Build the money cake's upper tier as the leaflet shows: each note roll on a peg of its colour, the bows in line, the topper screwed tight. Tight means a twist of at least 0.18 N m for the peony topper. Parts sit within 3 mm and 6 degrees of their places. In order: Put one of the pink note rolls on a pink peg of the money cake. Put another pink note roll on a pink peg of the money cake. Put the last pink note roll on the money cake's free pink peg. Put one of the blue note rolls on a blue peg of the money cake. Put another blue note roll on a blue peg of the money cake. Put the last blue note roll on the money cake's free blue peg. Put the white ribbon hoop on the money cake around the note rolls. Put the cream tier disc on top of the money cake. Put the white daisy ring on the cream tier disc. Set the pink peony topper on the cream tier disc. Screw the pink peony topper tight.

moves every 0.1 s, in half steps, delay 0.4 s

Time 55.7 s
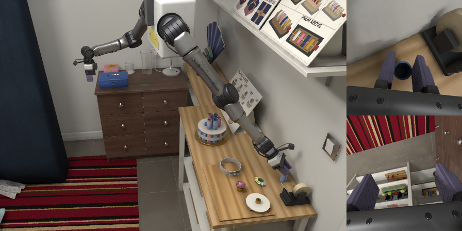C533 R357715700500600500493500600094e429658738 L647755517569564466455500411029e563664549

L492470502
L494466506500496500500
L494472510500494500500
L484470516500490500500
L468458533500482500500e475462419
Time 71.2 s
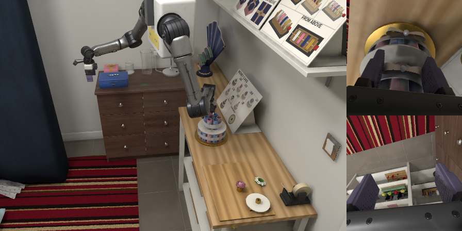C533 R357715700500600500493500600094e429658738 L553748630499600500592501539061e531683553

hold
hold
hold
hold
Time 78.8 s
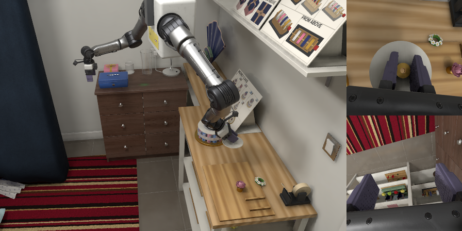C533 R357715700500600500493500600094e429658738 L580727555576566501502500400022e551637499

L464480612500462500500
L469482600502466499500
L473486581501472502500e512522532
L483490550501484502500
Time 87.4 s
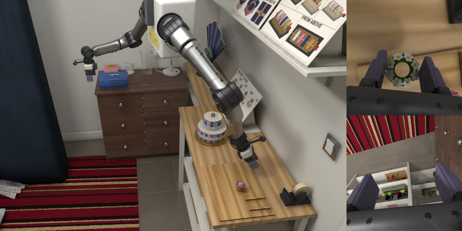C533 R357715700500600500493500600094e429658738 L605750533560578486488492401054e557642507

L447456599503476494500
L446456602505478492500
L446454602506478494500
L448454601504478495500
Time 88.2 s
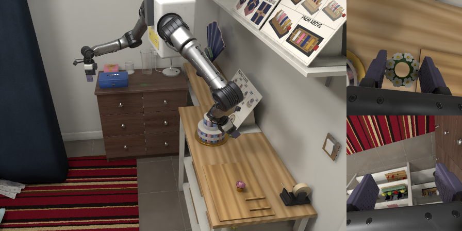C533 R357715700500600500493500600094e429658738 L584731574568573510518496402054e557643509

L446462602506478494500e506536545
L445470600506478494500e507538551
L453492586505480497500e504538554
L463512566503484498500
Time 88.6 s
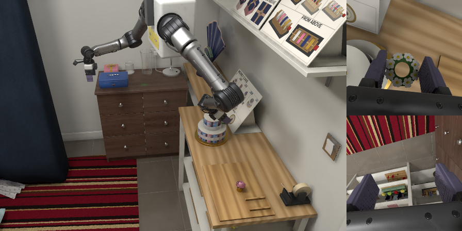C533 R357715700500600500493500600094e429658738 L573722594569569523533498406054e559648516

L479516538
L490508518502496499500
hold
hold
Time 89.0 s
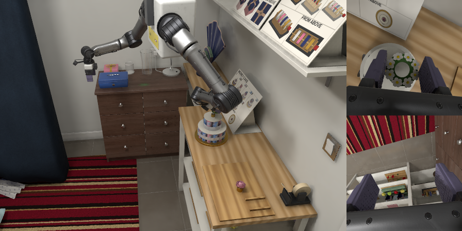C533 R357715700500600500493500600094e429658738 L564720612567566534546500411054e560656526

hold
hold
L500520500
L499540498
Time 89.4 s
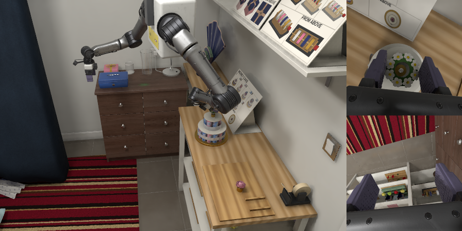C533 R357715700500600500493500600094e429658738 L563721614566565536547500412054e560657528

L497544499
L497534499
L500524500
L500516500500500500515
L500510500500500500510
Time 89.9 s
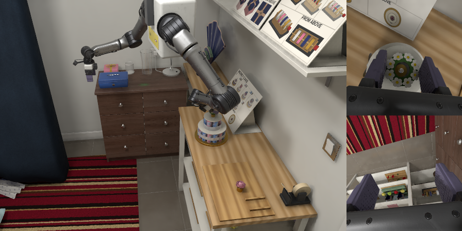C533 R357715700500600500493500600094e429658738 L563726614567565536547500412054e558659530

L499506498
hold
hold
L500500500
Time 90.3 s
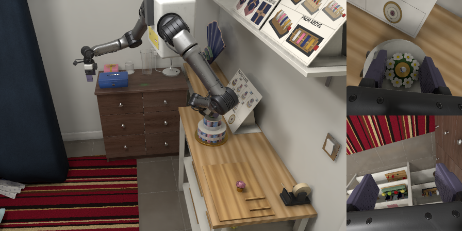C533 R357715700500600500493500600094e429658738 L563730614567565536547500412055e558661531

hold
hold
hold
L500470500
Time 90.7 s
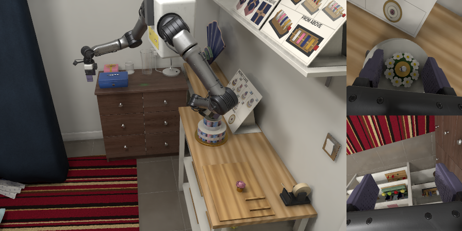C533 R357715700500600500493500600094e429658738 L562731614567565536547500412064e558661531

L500440500
L502424499
L501430502
L501456502
L501482502
hold
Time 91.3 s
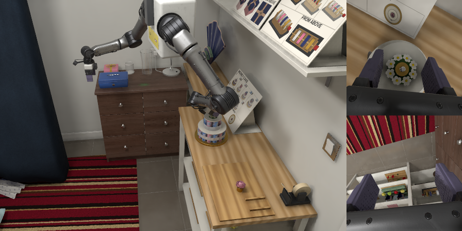C533 R357715700500600500493500600094e429658738 L562723614567565536547500412064e560657528

hold
B500501500
B502507500
B504520500
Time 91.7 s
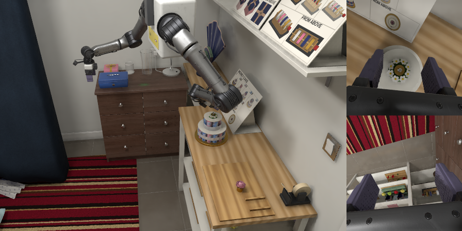C533 R357715700500600500493500600094e429658738 L562715614567565536547500412064e561656527

B506536500
B508549500
B510558500
B510562500
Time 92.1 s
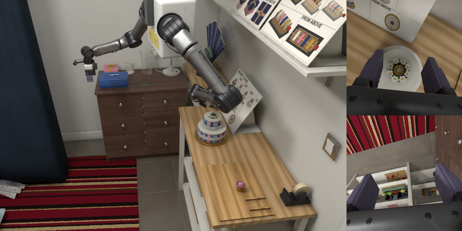C533 R357715698499600500493500600094e430658735 L562716612567565536547500412064e561656524

L499500498 B510562500
B510558500
B509551500
B506539500
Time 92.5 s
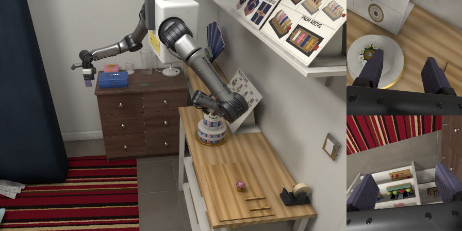C533 R361715675500600500493500600094e433658713 L566715589567565536547500412064e565656502

B504524500
B502510500
hold
hold
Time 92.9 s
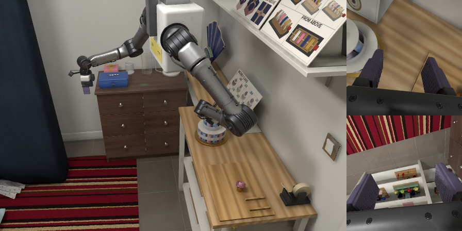C533 R364715653500600499493501600094e436658691 L569715566567565536547500412064e568656480

hold
hold
hold
L502500496498500501500
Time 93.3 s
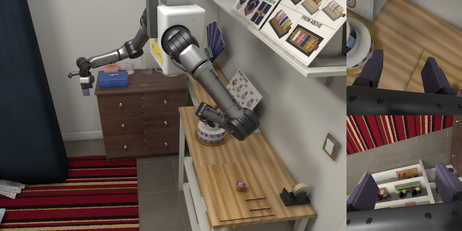C533 R365715651500600500493500600094e436658689 L570715565567565536547500412064e568656478

L510502473494500510500
L518506445491500519494
L528522418486500527500
L528540407483500531500
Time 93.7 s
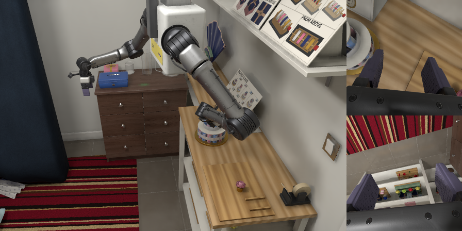C533 R364715651500600500493500600094e436658689 L570716565566566536547500412064e568655478

L531552403482500532504
L531556403481500535500
L531558403481500535500
L531558403481500535500
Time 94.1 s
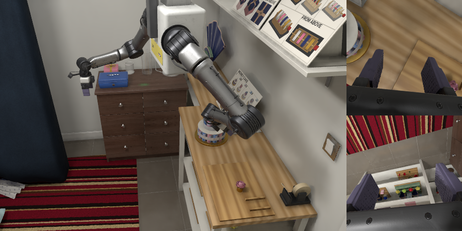C533 R365715651500600500493500600094e436658689 L574720550554579529547500412063e570645467

L528558402481500535500
L529556404483500534500e513472495
L529558404482500532500e506486499
L528558407482500532500e506498506
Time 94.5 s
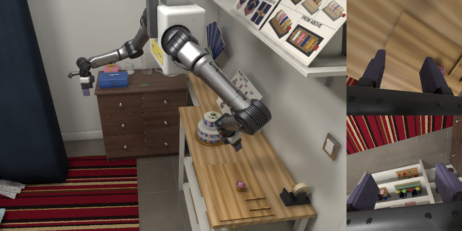C533 R364715651500600500493500600094e436658689 L580732530533593518547500412058e571635461

L524558419484500528500e509510515
L521552437488500523500e514514524
L510534462492500514500
hold
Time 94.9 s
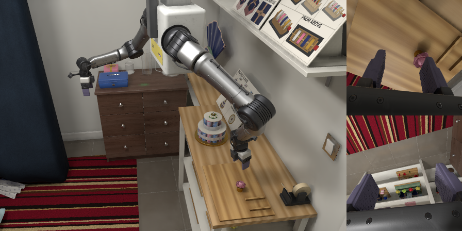C533 R364715651500600500493500600094e436658689 L586744510511599506547500412058e573631460

hold
hold
L490522494
L481546491
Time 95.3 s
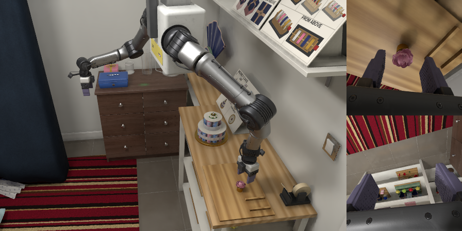C533 R365715651500600500493500600094e436658689 L589751501500600500547500412058e575633464

L471560487
L477554488500500500470
L486538492
L495520496
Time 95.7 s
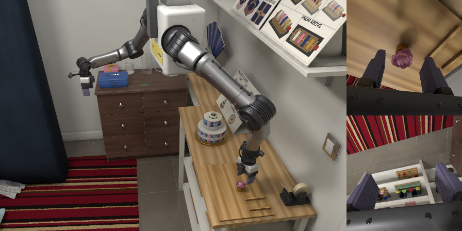C533 R365715651500600500493500600094e437658689 L587756500500600500547500412058e575636465

L500506500
hold
L500500500
hold
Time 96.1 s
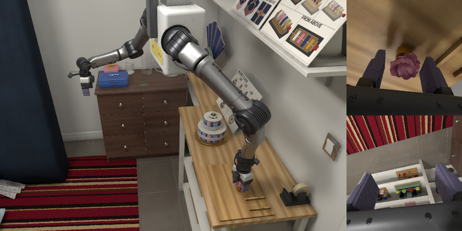C533 R364715651500600500493500600094e436658689 L584764499500600500547500412053e573642469

hold
hold
L497474518
L491446540
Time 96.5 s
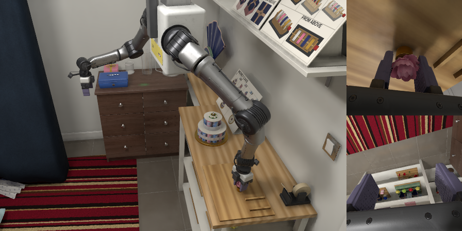C533 R365715651500600500493500600094e436658689 L584764499500600500547500412036e573642469

L485434569e504474484
L480438588e509486499
L473446604500498500500e515498517
L475450608e520506530
L475454608e522510541
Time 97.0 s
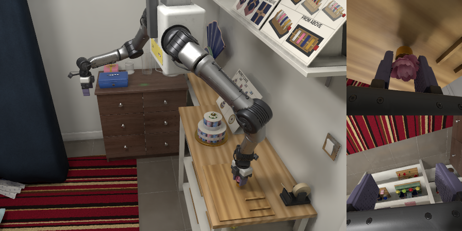C533 R365715651500600500493500600094e436658689 L582755506500600500547500412036e574638466

L474456609e524514549
L474458609e525516557
L474458609500498500500e525518562
L475456608e521518567
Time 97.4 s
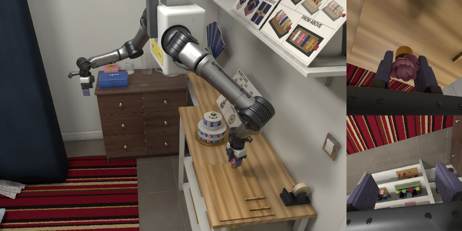C533 R365715651500600500493500600094e436658689 L577745527501600500548500412036e578639471

L474458609e510530564
L474458609e506532569
L474460609e509528578
L476456609500498500500e514518587
